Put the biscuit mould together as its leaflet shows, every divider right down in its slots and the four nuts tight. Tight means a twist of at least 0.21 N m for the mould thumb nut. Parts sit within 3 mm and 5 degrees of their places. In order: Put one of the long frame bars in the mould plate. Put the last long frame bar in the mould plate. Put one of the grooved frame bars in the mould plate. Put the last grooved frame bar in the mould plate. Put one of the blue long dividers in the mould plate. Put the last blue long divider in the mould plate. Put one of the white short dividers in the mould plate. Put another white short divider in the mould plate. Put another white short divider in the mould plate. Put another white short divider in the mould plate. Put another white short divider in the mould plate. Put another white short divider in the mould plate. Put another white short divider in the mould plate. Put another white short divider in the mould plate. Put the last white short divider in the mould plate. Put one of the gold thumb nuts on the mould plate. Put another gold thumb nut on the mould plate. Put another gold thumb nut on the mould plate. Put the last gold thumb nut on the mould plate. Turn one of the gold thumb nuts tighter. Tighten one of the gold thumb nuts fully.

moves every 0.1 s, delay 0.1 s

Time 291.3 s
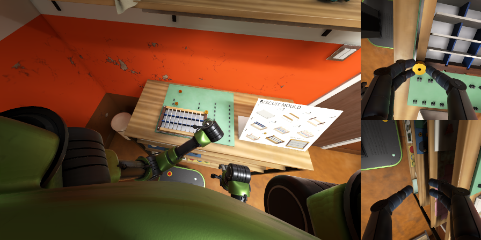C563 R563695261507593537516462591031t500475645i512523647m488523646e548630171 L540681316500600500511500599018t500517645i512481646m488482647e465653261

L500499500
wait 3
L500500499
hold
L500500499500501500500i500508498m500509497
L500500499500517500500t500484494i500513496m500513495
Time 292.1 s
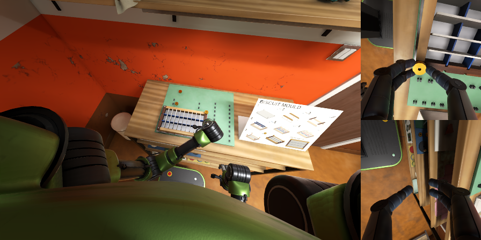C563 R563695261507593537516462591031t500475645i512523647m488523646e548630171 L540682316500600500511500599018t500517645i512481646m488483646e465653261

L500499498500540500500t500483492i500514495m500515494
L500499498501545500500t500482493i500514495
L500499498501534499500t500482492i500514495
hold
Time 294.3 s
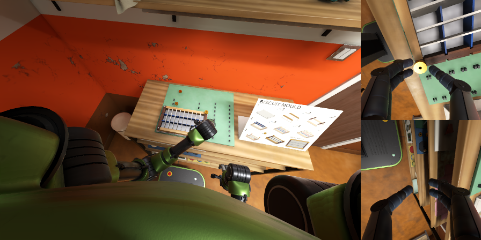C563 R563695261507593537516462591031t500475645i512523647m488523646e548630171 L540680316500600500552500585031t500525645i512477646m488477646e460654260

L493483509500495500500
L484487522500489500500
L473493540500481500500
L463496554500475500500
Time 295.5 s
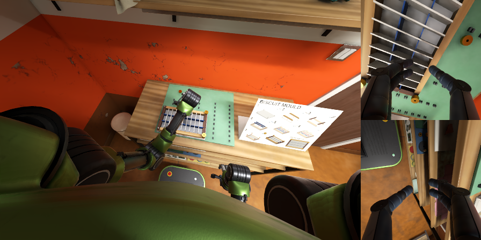C563 R563695261507593537516462591031t500475645i512523647m488523646e548630171 L511674358500600499483501599031t500525645i512477646m488477646e466651275

L455502566501469501500
L458508560501471500500
L468516545501478500500
L480522527
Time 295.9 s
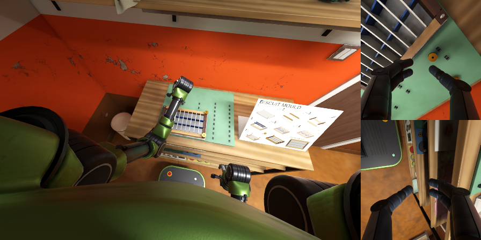C563 R563695261507593537516462591031t500475645i512523647m488523646e548630171 L497675378500600499452501588031t500525645i512477646m488477646e468646288

L491520511
L497513503
hold
hold
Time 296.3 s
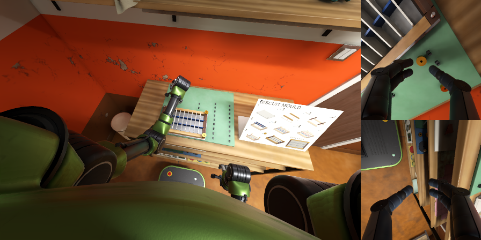C563 R563695261507593537516462591031t500475645i512523647m488523646e548630171 L494681383500600500445500584031t500525645i512477646m488477646e468644292

hold
hold
L500506499
L500513499
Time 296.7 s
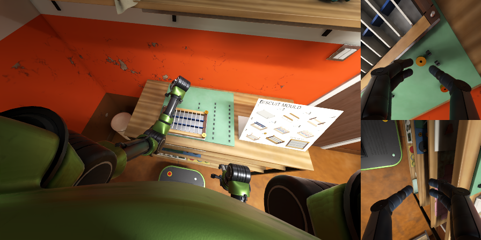C563 R563695261507593537516462591031t500475645i512523647m488523646e548630171 L494681383500600500445500584031t500525645i512477646m488477646e468644292

L500520499
L500522499
L500521499
L500518499500499500500
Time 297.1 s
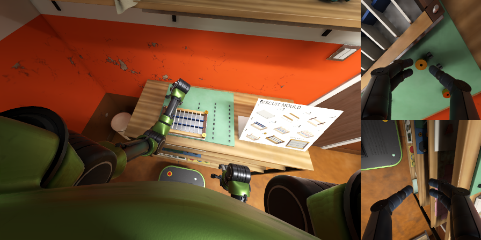C563 R563695261507593537516462591031t500475645i512523647m488523646e548630171 L494687383500600500445500584031t500525645i512477646m488477646e468645291

L500512499
hold
hold
hold
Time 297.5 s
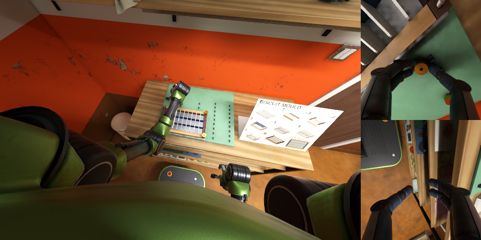C563 R563695261507593537516462591031t500475645i512523647m488523646e548630171 L494691383500600500445500583031t500525645i512477646m488477646e467645291

hold
Lt500496500i500503500m500503500
Lt500495500i500504500m500504500
Lt500495500
Lt500495500i500504500m500504500
Lt500495500i500504500m500504500
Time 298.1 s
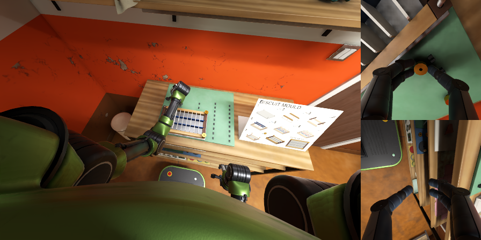C563 R563695261507593537516462591031t500475645i512523647m488523646e548630171 L494691383500600500445500583024t500521645i512480646m488480646e467645291

Lt500499500i500504501
Lt500499499i500499500m500499500
Lt500494498i500502499m500502499
L499500500t500490496i500505497m500506498
Lt500489496i500508497m500508497
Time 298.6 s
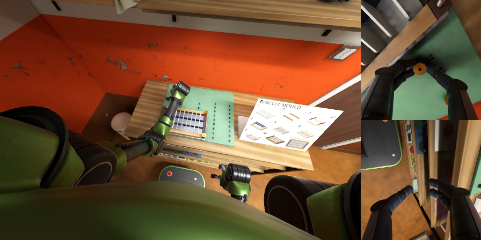C563 R563695261507593537516462591031t500475645i512523647m488523646e548630171 L494691383500600500445500583020t500518645i512481647m488481646e467645291

L499498500m500509497
L500490499
L500480499
L499465497
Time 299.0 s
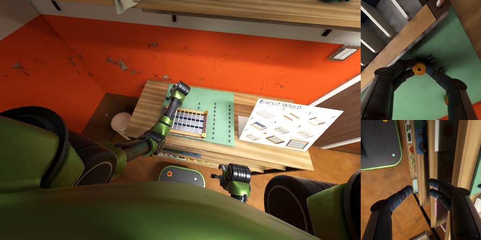C563 R563695261507593537516462591031t500475645i512523647m488523646e548630171 L494691383500600500445500583018t500516645i512482646m488482646e467645291

L496455493500501500500
L489458477500502500500
L480469460500504500500
L472483445500505500500
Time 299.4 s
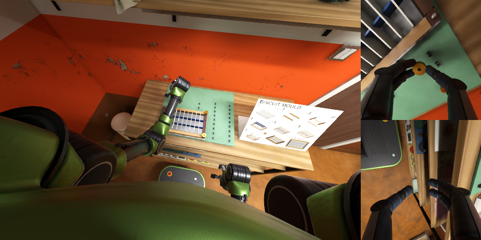C563 R563696261507593537516462591031t500475645i512523647m488523646e548630171 L493679382500600500445500584018t500517645i512482646m488482646e467645291

L467492437500506500500
L466497434499506500500
L465499432499507500500
L466500432499507500500
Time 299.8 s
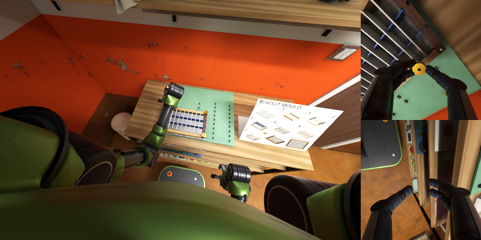C563 R563695261507593537516462591031t500475645i512523647m488523646e548630171 L485675365500600501450499587018t500516645i512482646m488482646e460651276

L466500432499507501500
L467502435499506501500
L469503439499505501500
L475507451500504500500
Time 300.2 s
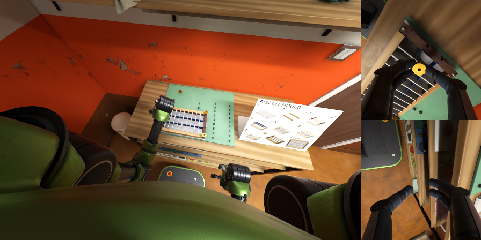C563 R563695261507593537516462591031t500475645i512523647m488523646e548630171 L474676344500600500457500590018t500516645i512482646m488482646e451655256

L482509464500503500500
L490508479t500492497i500509497
L495505490499501500500
hold
